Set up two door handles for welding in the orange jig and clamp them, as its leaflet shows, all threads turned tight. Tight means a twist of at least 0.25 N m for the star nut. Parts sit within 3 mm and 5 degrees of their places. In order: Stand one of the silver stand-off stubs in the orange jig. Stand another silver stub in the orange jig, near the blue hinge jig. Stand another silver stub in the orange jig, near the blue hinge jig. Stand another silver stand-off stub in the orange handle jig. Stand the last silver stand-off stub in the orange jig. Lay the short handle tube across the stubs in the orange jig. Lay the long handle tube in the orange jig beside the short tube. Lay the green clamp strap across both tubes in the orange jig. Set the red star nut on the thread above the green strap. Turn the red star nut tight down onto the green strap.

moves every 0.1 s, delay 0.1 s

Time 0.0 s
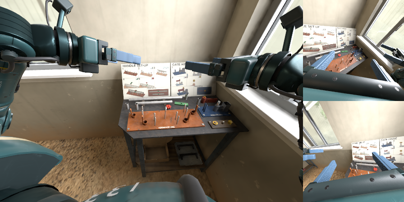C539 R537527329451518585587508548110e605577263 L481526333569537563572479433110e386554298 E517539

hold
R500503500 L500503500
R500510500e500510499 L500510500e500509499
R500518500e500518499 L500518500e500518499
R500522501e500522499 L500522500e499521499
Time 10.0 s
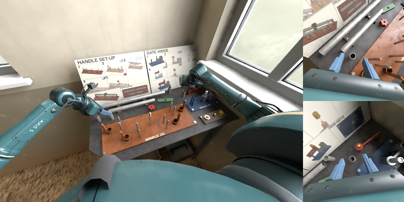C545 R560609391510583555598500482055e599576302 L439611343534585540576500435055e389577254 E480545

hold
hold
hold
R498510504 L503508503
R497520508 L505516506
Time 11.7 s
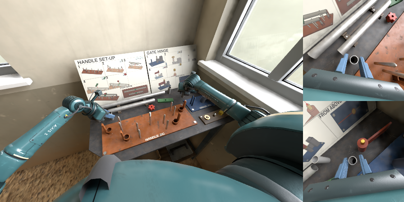C545 R558624394510583555598500482029e595581302 L441624346534585540576500435029e393582255 E480545

hold
hold
hold
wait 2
R500490499500498500500 L501496500
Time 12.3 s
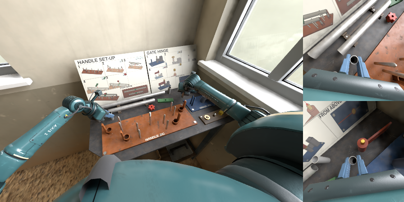C545 R558624394510583555598500482021e595581302 L441624346534585540576500435021e393582255 E480545

R499479498500495500500 L501491500
R497474495500490500500 L501485499
R495475492500486500500 L502482497500501500500
R494475491500484500500 L505479495500502500500
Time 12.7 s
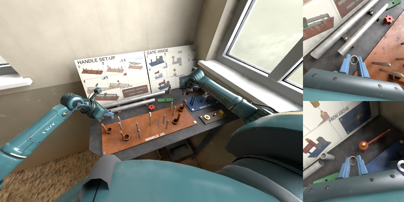C545 R557615392504583556600500493021e598578301 L442619345534585540576500435021e393581255 E480545

R493475490500482500500 L507477494500503500500
R493475489500481500500 L507475493500504500500
R493477489500481500500 L508474492500504500500
R494480489500481500500 L509474491500504500500
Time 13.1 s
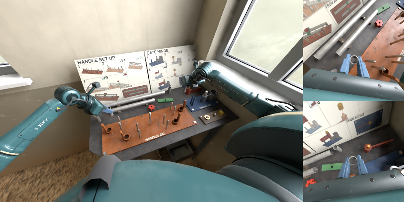C545 R554604388489583555598500520021e605571299 L445609343536585539573500431021e391577256 E480545

R494483490500481500500 L509475491500504500500
R494486489500481500500 L510477490499505500500
R493489489500481500500 L512478489500506500500
R494491489499482500500 L515479487500507500500
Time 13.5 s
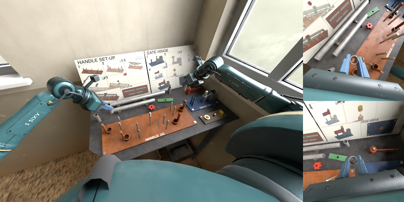C545 R551597383474583550588500547021e610565297 L449598338539585536568500426021e390574258 E480545

R494493488499482500500 L516482485500507500500
R495495488500481500500 L518485483500508500500
R495497488500481500500 L519489482500509499500
R495498489500481500500 L520493481500510500500
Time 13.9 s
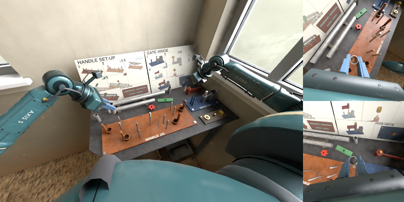C545 R548594377459583538569500573021e613562295 L457590331543585531557500418021e389571259 E480545

R494499488500481500500 L521496480499510500500
R494500488500482500500 L521500480499509500500
R495500488500482500500 L519503481500509500500
R495500488500481500500 L517507483500508500500
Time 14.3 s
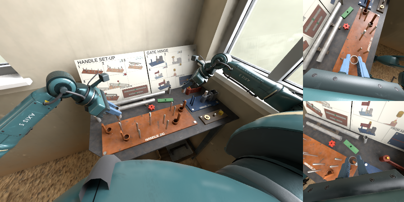C545 R546594372450583525546500589021e613562295 L466590322547585524545500411021e391572260 E480545

R495500488500481500500 L516511485500507500500
R496500487500481500500 L513515488500506499500
R496500487500481500500 L511518490500506499500e505513495
R495501487500482499500 L508521492500504500500
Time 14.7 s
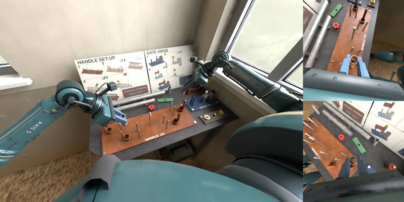C545 R544594367445583512521500598021e612562296 L472595317549585520537500407021e392575260 E480545

R495502487499482499500 L506524494500502500500
R496504488499481500500 L503525497500501500500
R497506488500481500500 L501523499500501500500
R497512488500482500500 L500518500
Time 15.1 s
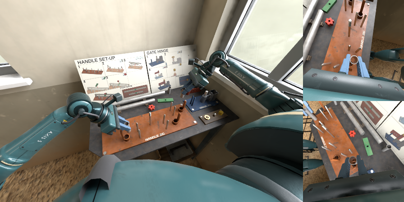C545 R542595362444583496493500600021e609564299 L474605315550585518534500406021e393580257 E480545

R497518488500483500500 L500514500
R498526491500486500500 L500509500
R499532493500489499500 L500506500
R499527496500494499500 L500504500
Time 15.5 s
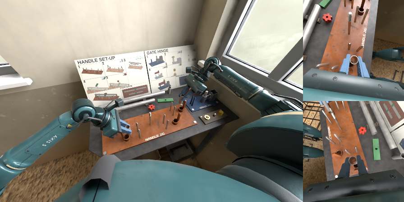C545 R541605357447583483470500595021e606568300 L474611315550585518533500406021e394582255 E480545

R500519498500498500500 L500503500
R501511500
R500505501 L500501500
hold
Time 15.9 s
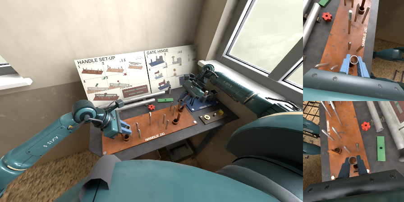C545 R541612356447583481466500594021e605571300 L474612315550585518534500406021e394583254 E480545

R500500500
hold
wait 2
R505502502 L494502498
R510505504 L489504496
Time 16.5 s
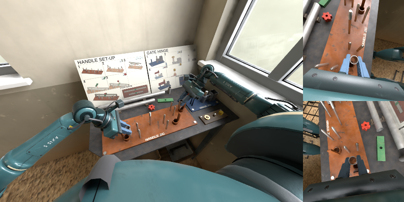C545 R541612356447583481466500594021e605571300 L474612315550585518533500406021e394583254 E480545

R510506503499500501500 L490506496
R506507502 L493507498
R503508501 L496508499
R501509501 L498509500
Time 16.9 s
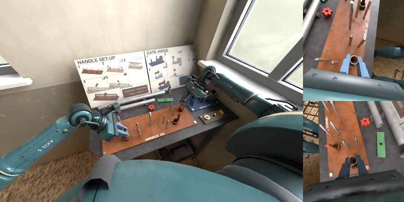C545 R545615358447582480466501594021e605571300 L470615313550585518534500406021e391583251 E480545

R501509500 L499509500
R500509500 L500509500
R500509500 L500509500
R500509500 L500509500
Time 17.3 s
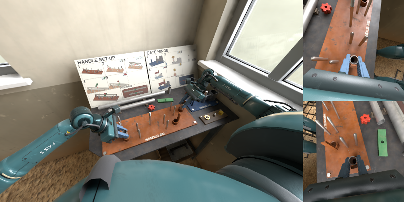C545 R545620358447582480466501594021e604573299 L470619313550585518534500406021e392584249 E480545

L500506499
hold
L500500500
hold
R500501500500500500517 L500500500500500500517
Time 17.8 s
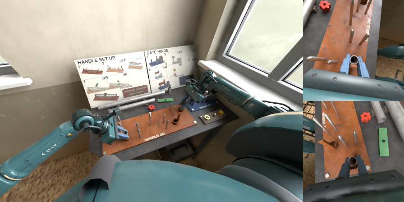C545 R545621358447582480466501594021e604573299 L470621313550585518534500406021e392585248 E480545

hold
hold
hold
hold
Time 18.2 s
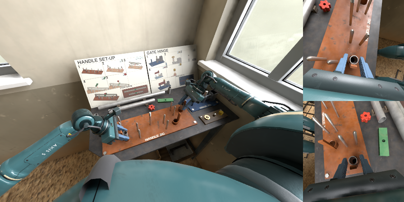C545 R545621358447582480466501594038e604573299 L470621313550585518534500406038e392585248 E480545

hold
R500489500 L500491500
R500477500500500500517 L500480500500500500517
R500468500e503492502 L500469500
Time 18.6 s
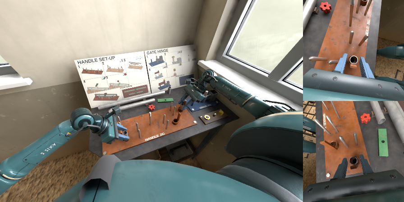C545 R545618358447582480466501594038e604573299 L470618313550585518534500406038e392585249 E480545

R499466500e502493503 L500464500
R498472505500503500500 L498465501500499500500
R497481510500507501500 L494471503500497500500
R495488517499512502500 L486478508500493499500
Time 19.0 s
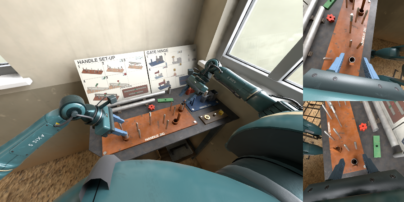C545 R545605359446582482469501595055e605569301 L469603313550585519535500406055e390579253 E480545

R494492522499516502500 L480485512500489498500
R493496525500517502500 L474491515501486498500
R493497526500518503500 L470494517502484498500
R493499526500518503500 L469497517502484498500
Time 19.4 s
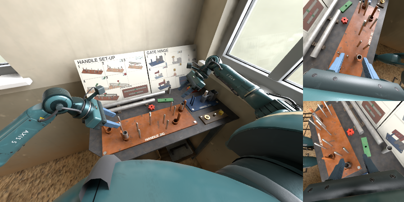C545 R542602369441580495492501600055e604569303 L459597319548583528551500414055e387576251 E480545

R493500526501518502500 L468500517501484498500
R493502526501518502500 L468502517501483498500
R494503526501518502500 L468504517502483498500
R494505526501518502500 L468507517503484498500
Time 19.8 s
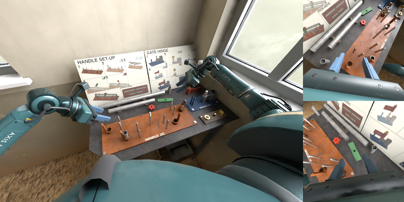C545 R539603380439578512520501598055e601571305 L446597327542581541571500429055e383575245 E480545

R494506526501519503500 L467510518503484498500
R495508526501518502500 L468514517502484498500
R495510526502518502500 L469517517502483499500
R495511525502517502500 L472519515502485499500
